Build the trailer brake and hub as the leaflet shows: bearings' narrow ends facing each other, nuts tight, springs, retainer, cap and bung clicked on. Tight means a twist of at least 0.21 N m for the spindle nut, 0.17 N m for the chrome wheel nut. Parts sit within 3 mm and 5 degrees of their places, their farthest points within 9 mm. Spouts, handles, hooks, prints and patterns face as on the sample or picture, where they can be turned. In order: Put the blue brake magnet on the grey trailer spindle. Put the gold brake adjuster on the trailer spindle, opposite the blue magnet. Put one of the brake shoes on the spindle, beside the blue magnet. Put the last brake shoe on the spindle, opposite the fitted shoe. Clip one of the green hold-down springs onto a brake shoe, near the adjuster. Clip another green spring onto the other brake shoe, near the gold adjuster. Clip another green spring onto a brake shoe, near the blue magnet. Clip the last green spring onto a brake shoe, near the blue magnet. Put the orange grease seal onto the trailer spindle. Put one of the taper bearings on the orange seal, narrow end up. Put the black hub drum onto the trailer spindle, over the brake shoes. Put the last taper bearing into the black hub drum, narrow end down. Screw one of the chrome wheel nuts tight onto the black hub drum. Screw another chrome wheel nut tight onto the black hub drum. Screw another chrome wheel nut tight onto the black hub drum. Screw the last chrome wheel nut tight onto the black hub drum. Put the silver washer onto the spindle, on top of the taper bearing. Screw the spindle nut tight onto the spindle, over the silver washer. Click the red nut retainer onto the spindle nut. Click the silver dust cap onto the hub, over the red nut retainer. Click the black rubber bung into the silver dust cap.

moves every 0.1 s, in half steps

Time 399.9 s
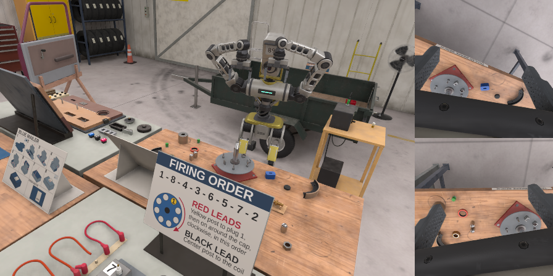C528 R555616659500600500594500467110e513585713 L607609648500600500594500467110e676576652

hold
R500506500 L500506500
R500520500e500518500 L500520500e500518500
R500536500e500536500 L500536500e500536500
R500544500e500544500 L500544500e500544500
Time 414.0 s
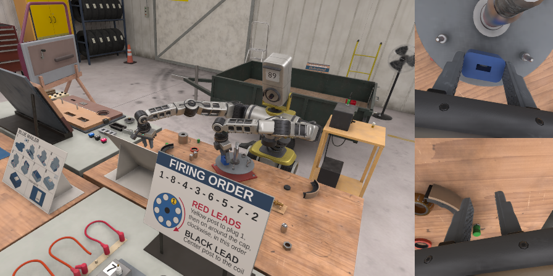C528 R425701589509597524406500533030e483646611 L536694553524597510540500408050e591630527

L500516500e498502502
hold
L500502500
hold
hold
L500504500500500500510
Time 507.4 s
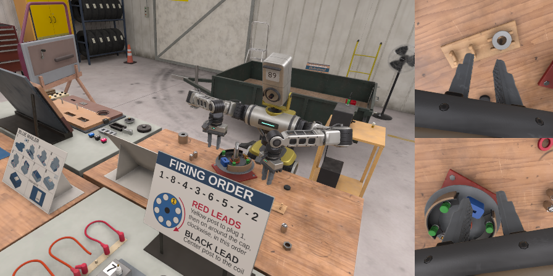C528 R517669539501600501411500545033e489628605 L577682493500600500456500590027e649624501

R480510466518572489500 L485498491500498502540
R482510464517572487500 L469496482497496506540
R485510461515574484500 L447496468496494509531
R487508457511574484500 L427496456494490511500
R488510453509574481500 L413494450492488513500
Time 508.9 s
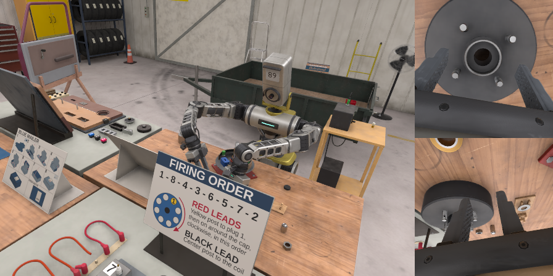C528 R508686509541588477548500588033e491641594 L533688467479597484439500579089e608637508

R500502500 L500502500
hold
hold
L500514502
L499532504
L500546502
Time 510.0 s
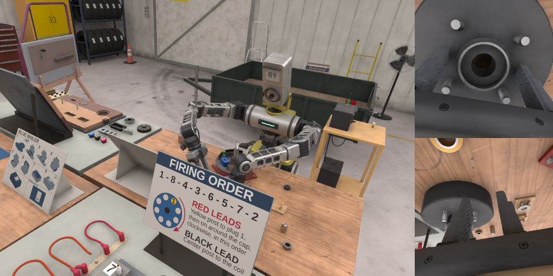C528 R508686509541588477548500588033e491641594 L532702468479597484439500580089e609643506

hold
hold
L500500500500500500460
L500500500500500500460
L500500500500500500460
L500500500500500500490
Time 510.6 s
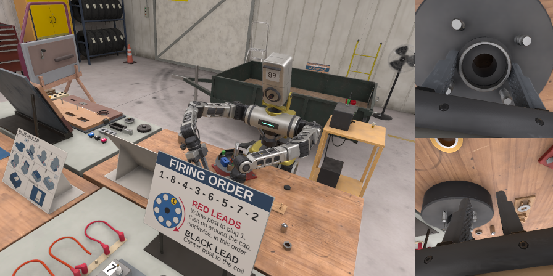C528 R508686509541588477548500588033e491641594 L533702467479597484439500579065e609643506

L499500504500502500490
L499498508500504500490
L499498518500510500500
L497498530500518500500
L495498542502524500500
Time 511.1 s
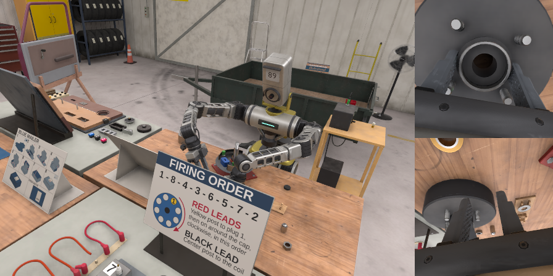C528 R508686509541588477548500588033e491641594 L533702470478596484445501584066e611643505

L495496550504526499500
L495496552504528499500e511486498
L495494552502528500500
L496494546502524500500
L497492540502520502500
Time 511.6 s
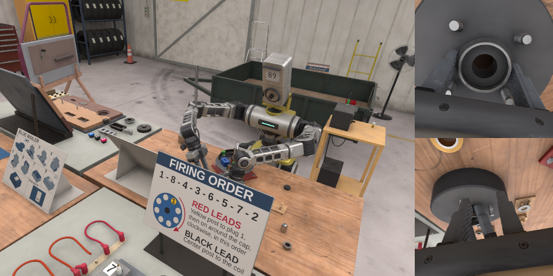C528 R508686509541588477548500588033e491641594 L532703481476597490466501594066e614640504

L496492532502516502500
L496492522502512500500
L496492513502506500515
hold
hold
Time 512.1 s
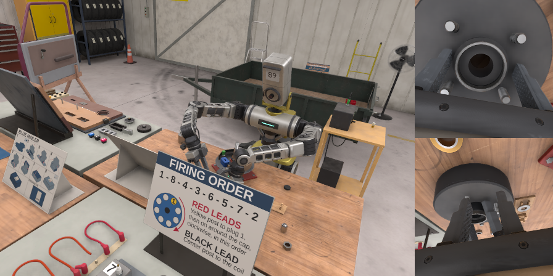C528 R508686509541588477548500588033e491641594 L531702485475597493471500596081e615640504

L502500500
hold
hold
hold
L500484500
L500468500
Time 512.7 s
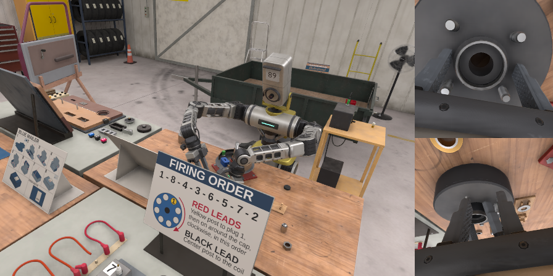C528 R508686509541588477548500588033e491641594 L532701485475597493472500596081e615639504

L500456500
L502454498500504502500
L505452493499522508500
L514456490498542514500
R508496487500498500500 L521466487499558518500
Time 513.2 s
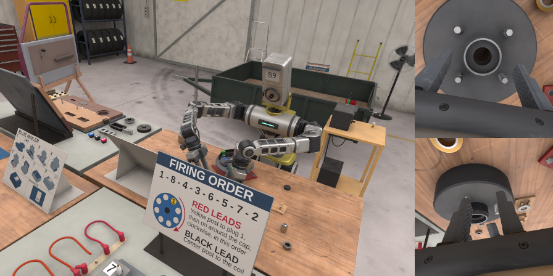C528 R508686509541588477548500588033e491641594 L533688484469595497488500599081e620635503

R517492473 L523478486500568520460
R531486453500496500500 L525488486504570523460
R540484438500494500500 L527492486506570521470
R545496431500494500500 L527500486509568520500
R542512434500494500500 L526508490511564518500
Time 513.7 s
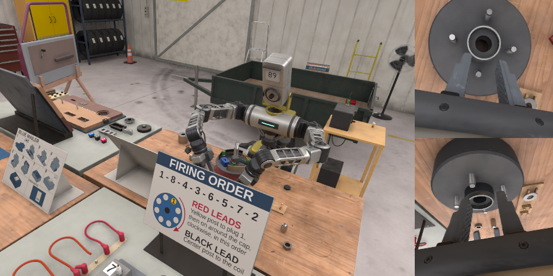C528 R517683496542588479544500590033e502641579 L540684480457586526550499586033e628644498

R528528456 L519520495508548514500
R512534480 L513528498505530509500
R501526496500500500500 L504524499501514504500
R498512498 L500514498500504500500
R500506500 L500506500
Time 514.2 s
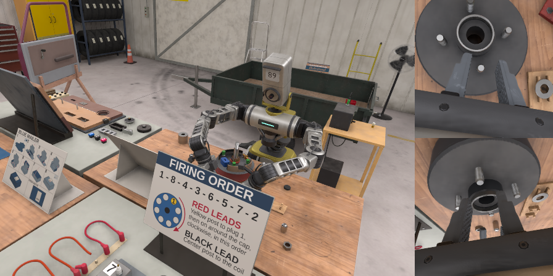C528 R520690489542588480542500591033e509645571 L543690479459582541571500571033e624650499

hold
hold
hold
R500510498 L500512498
R500524498 L500524498
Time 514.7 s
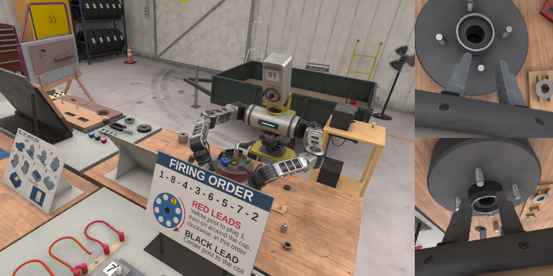C528 R521691489542588480542500591033e509645572 L543691479459582540571500571033e624651499

R500538498 L500538498
R498542498 L500544498
R498538498 L500538500
R500526498 L500526500
R500514500 L500514500
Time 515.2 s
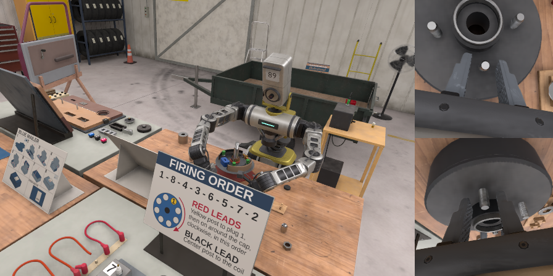C528 R520701489542588480542500591033e509650571 L543700479459582541571500571033e624656499

hold
hold
hold
R502498500500500500467 L500498500500500500467
hold
R500500500
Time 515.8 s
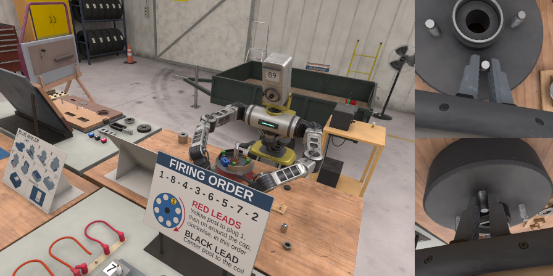C528 R521701489542588480542500591011e508650571 L543701479460582541571500571011e624656499

hold
R498496500 L498496500
R498488500 L498486500
R498474500 L500474500
R500458500 L500458500
R502442502 L502442500
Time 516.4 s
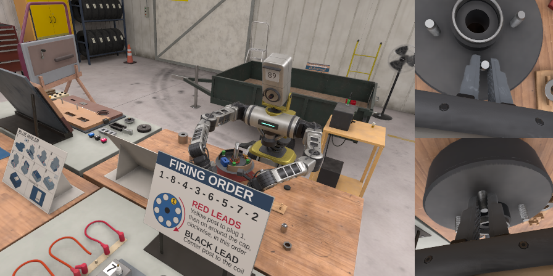C528 R520696489542588480542500591011e509649571 L543696479460582541571500571012e624654499

R500424502 L502422500
R500410502 L502410500
R500408502 L502408500
R500412502 L502412500
R500412502 L502412500
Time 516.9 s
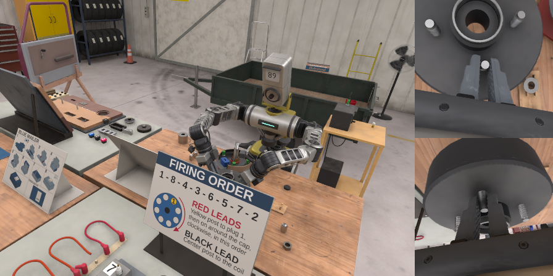C528 R520673489543588480542500591011e514639569 L543673479460582541571500571012e621643501

R501412506 L503410505
R501412514 L506412511
R504422521 L507422519
R505440529 L507440528
R506454534 L509454532
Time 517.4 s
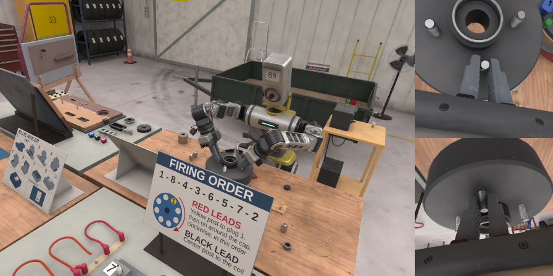C528 R521654493542589480542500591011e520629569 L544654483460582540571500571012e619633504

R507458542 L509458540e538478493
R513460555500498498500 L517460554500498502500e553478487
R516466568e436476574 L520466569e559486488
R517476578500498498500 L521476577e557494488
R517484584 L520482583502500502500e552494491
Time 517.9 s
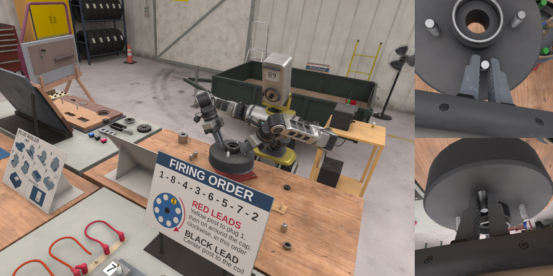C528 R525647510542589481541500591011e502622587 L548647500459582539569500572012e633629501

R519492587500498498500 L521490585502500500500
R519494585500496498500 L521492585
R519496585 L522494583502498502500
R519496585 L524494583
R519496585498496498500 L522494583
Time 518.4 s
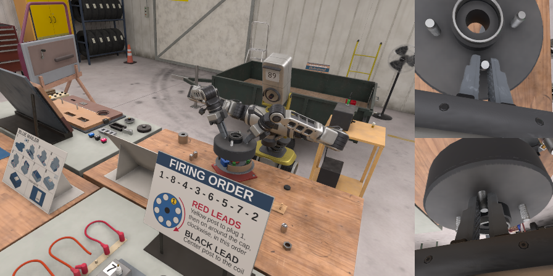C528 R531647533542589482540500592011e491622607 L554647523458582539568500573012e643628500

R519494585 L522494583502500502500
R519494585500496498500 L522494583502500502500e519482505
R519496585500496498500 L522494583502500502500e515478509
R519498585 L522496583
R517502578500496498500 L520500579502500500500
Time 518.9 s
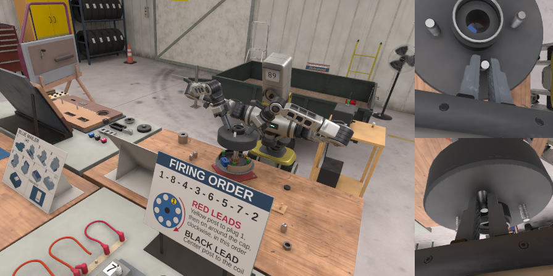C528 R536647555543589482538500592011e486625625 L559647546458582538566500575012e648623502

R513510561 L515508562
R509516542 L511516543
R504514521 L506514521502502502500
R501508506 L503506507
hold
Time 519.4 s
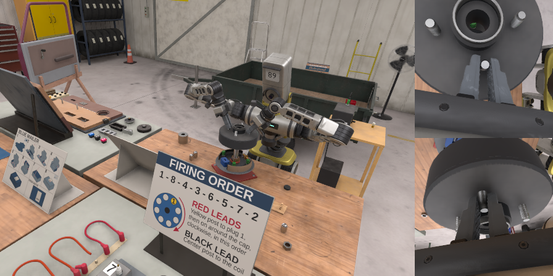C528 R538651563543589483537500593011e484629633 L561651554457582538566500575012e648622502

hold
R500498502 L502496500
hold
R498500500 L500498498
R498510500 L500508498
R500524500 L502522500
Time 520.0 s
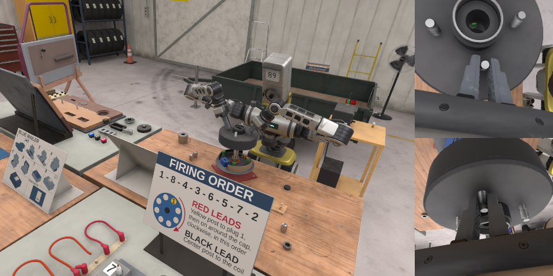C528 R537652563543589483538500593011e484629633 L561652554457582538566500575012e648622502

R500536500 L502534500
R500544500500498498500 L502542500
R500548500e496514511 L502546500
R500546500 L502544500
R498540502 L500540500500502502500e501514494
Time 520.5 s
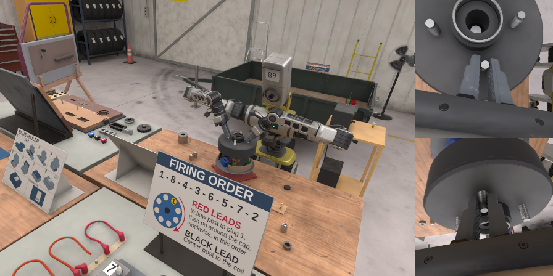C528 R538664563543589483537500593011e483633635 L561664554457582538566500575012e648627500

R498536502 L500536500e501512496
R500530500 L502530500e501512496
R502524500 L502524498e501512496
R500522500 L502520498e503510496
R500522502 L502522500
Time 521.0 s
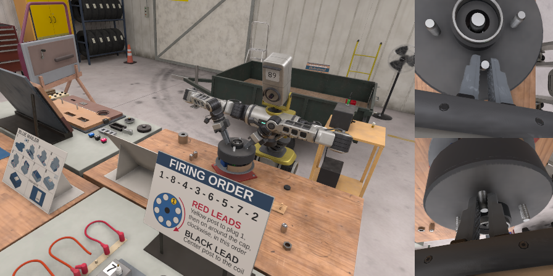C528 R538673563543589483537500593011e482636636 L561673554457582538566500575012e648630499

R500522502 L502522500
R500522502 L502522500
R500526500 L502524500
R500528502 L502528500
R500524502 L502524500
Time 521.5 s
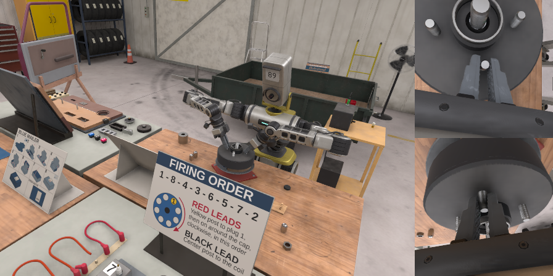C528 R537681563543589483537500593011e482639637 L561681554457582537566500575012e647633498

R500518502 L502516500
R500514500 L502512500
R500510502 L502510500
hold
hold
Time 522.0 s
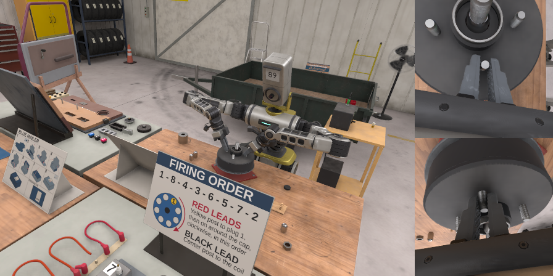C528 R537684563543589483537500593011e481640637 L561684554457582538566500575012e647635497

R502510500498498498521 L500508500500502500521
hold
hold
hold
hold
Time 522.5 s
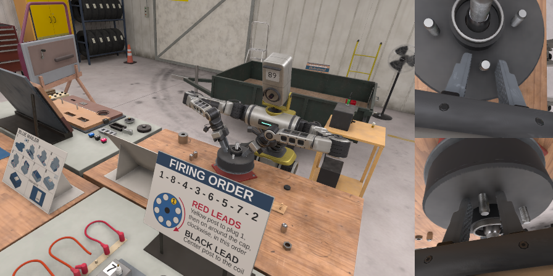C528 R538685563544588483536500593032e481641637 L561685554457582538566500575033e647635497

hold
L500486500
L500468500
L500454500
R500498500 L503450494500496500500
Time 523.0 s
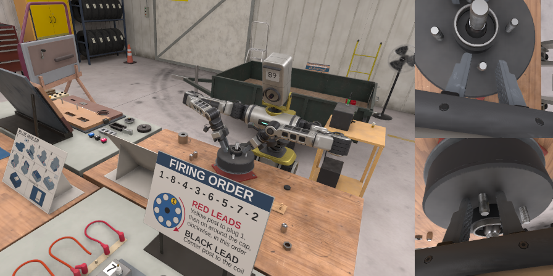C528 R538685563544588483536500593032e481641637 L561678554457582538566500575033e648633498

R500486500 L508450469497480495500e527464511
R500470500 L515458438494462491500e544458516
R502456500 L524478411492446486500
R499450496500500502500 L529500393493436484500
R484456475503502507500 L530512390495432483500
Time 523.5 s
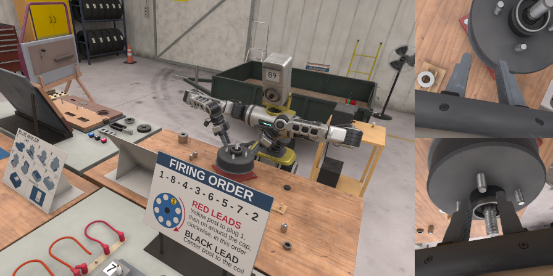C528 R537675562543589482536501593032e482638636 L567672532455588512526500597033e659625501

R466468453505506509500 L532518390497430481512
R453492433506508513500 L534522390499430482500e521488510
R445514421507508518500 L535524393501432482500e513492506
R442530416509510518500 L535526395503434482500e504496503
R440536416509510518539 L535526396505434483500
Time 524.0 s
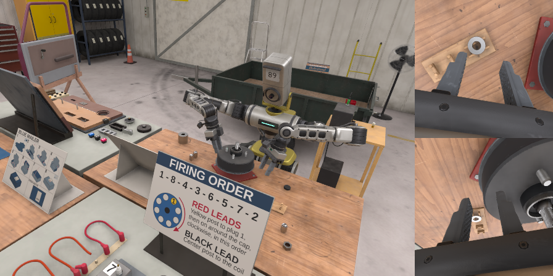C528 R523677542529595487544499590035e484633620 L576678503471595489461499592045e664623503

R441540420509508520500e519490426 L536524399507432483500
R443542421507508519500 L536524399509432483500
R443544421507510518500 L536526401511432486500
R441546420509510516500 L534526402514434488500
R443548423509508518500 L533530404516434491500
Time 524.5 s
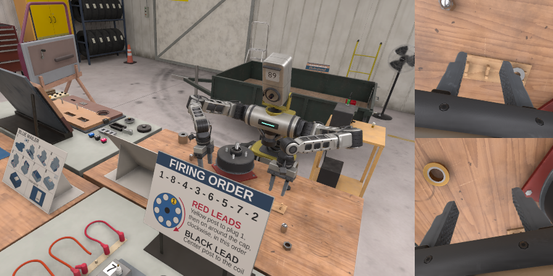C528 R507688520513599494551499586071e490633598 L586685475493599489413499550045e660626501

R446552425509508518500 L533534406514434492500
R450558430507508516500 L530540412513438494500e464520487
R456560439506508513500 L526544421513446496500
R469556460504504511500 L518544444509462497500
R482546476503502507500 L510542467504478499500
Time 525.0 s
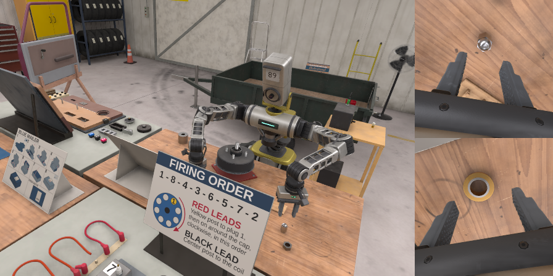C528 R497703505501600500556499583071e502642578 L593697455500600500400500503045e651633498

R492530490 L502528486502490500500
R496516497 L501514496
hold
R500502500 L500500502
hold
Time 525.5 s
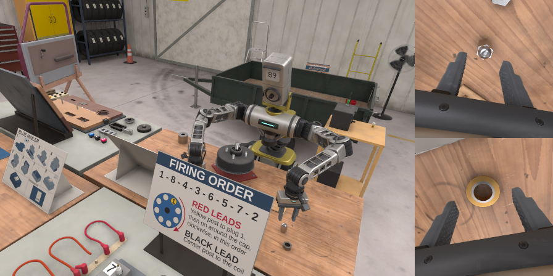C528 R496706504500600500556500583071e504645576 L593700454500600500400500501045e650635497

R500500500
R500502500
R498516500
R498530498
R500536498
R500532500
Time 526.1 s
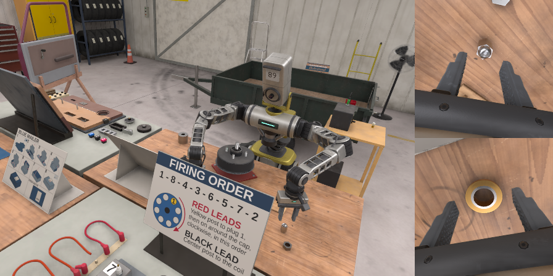C528 R496712504500600500556500583071e504647575 L593700454500600500400500501045e650635497

R500518500
R500506500
hold
hold
R500500500500500500460
R500500500500500500460
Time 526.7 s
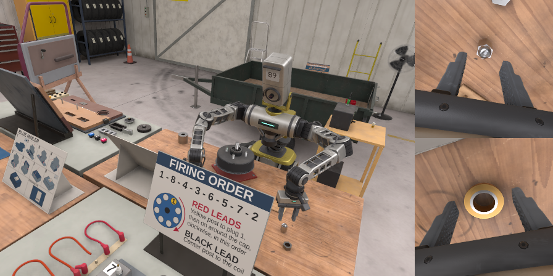C528 R496714504500600500556500583065e504649575 L593700454500600500400500501045e650635497

R500500500500500500460
R500500500500500500490
R500492500500500500490
R500476500500500500490
R502450502 L500500500
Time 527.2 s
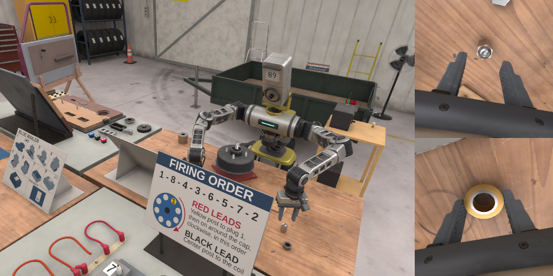C528 R496712504500600500556500583049e504648575 L593700454500600500400500501045e650635497

R507426507500498500500
R517410517500492500500 L500500500
R529406530500486500500
R541412542500484500500
R552422552500480500500
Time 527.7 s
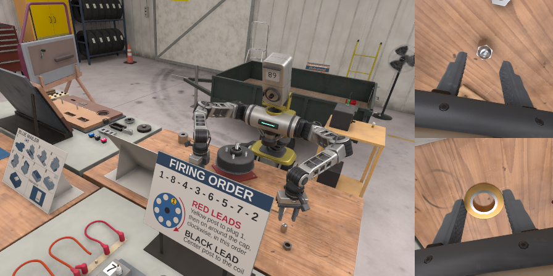C528 R502689510500600500548500588049e500634583 L593700454500600500400500501045e650635497

R557430559500476498500e481450549
R562438564500474498500
R567446567502472500500
R569452569502470500500
R569456571500470498500
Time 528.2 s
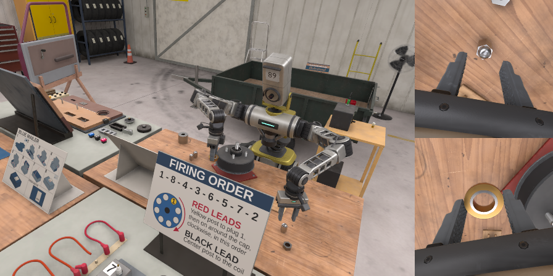C528 R519673528499600500524500597049e495623596 L593700454500600500400500501045e650635497

R571458572500470498500
R571458572502470500500
R571460572502470500500
R573466570500470498500
R572472572500470498500
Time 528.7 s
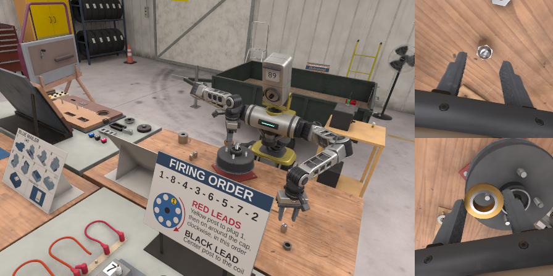C528 R538663548499600500496500600049e495617605 L593700454500600500400500501045e650635497

R562486562502474498500e505480515
R545502545502482498500
R528512525500490498500
R512514510
R502508502
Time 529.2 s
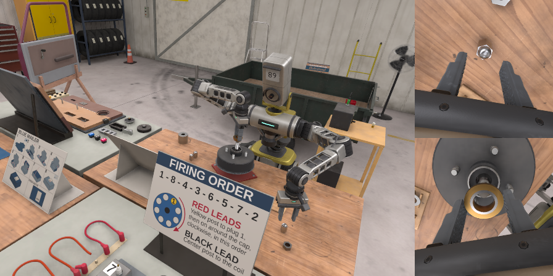C528 R549663559500600500481500598049e495614607 L593700454500600500400500501045e650635497

R500502498
hold
hold
hold
R500508502500498500500
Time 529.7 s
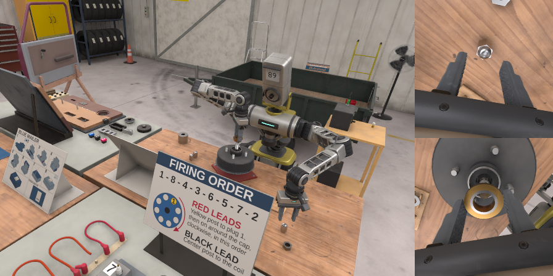C528 R549664558500600500481500598049e495615606 L593700454500600500400500501045e650635497

R500516502
R500518500
R500518500
R500528500
R500538500
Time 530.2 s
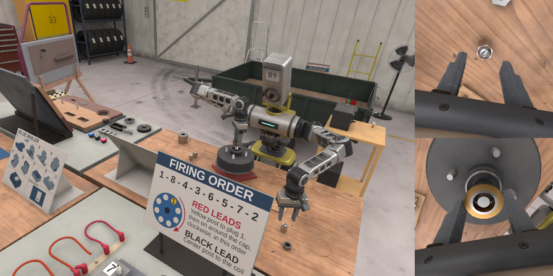C528 R549671558500600500481500598049e494617606 L593700454500600500400500501045e650635497

R500534500
R500526500
R500520500
R502520502
R500518500
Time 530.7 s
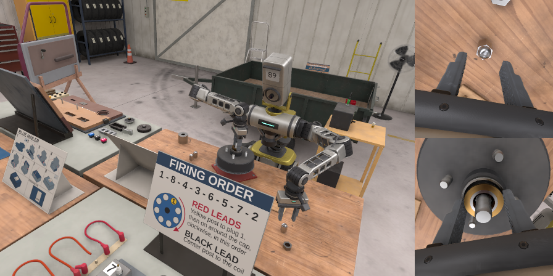C528 R549678559500600500481500598049e493620604 L593700454500600500400500501045e650635497

R500514500
hold
hold
R500506500500500500510 L500512500
R500506500500500500509 L498522500500502500500
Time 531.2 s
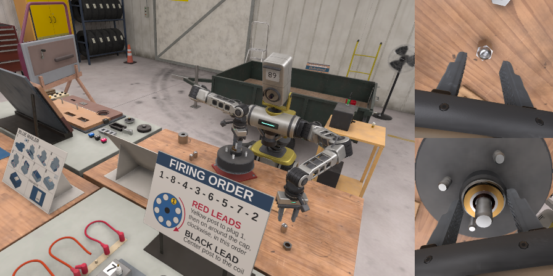C528 R549679558500600500481500598059e493621604 L593701454500600500400500501045e650635497

L498534500
L498540500500502500500
L500536500
L500524498
L502512500
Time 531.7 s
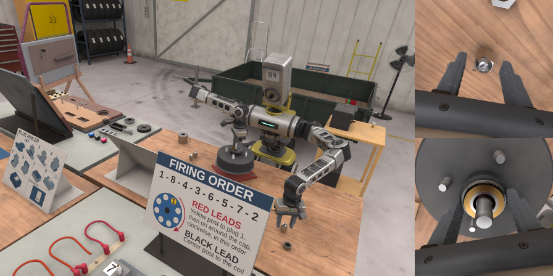C528 R549680558500600500481500598058e493621604 L593710454500600500400500502045e649639496

hold
L500500500
hold
L500500500500500500460
L500500500500500500460
L500500500500500500473
